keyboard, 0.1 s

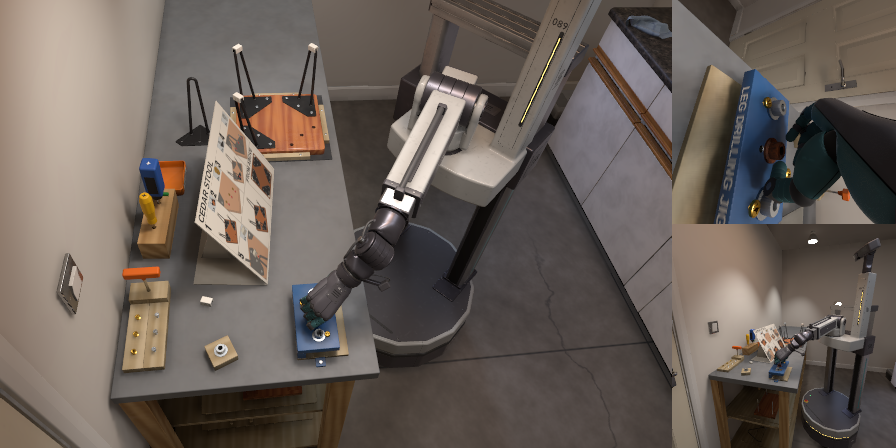R 19 1125 608, -48 85 23, -43 -1 -90, 14, tips 17 25 104, 17 71 105, 6 36 87, -9 31 78, -18 32 70. Base. Camera 1192, 6 79 61, 100 -7 0

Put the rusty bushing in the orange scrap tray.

> f3
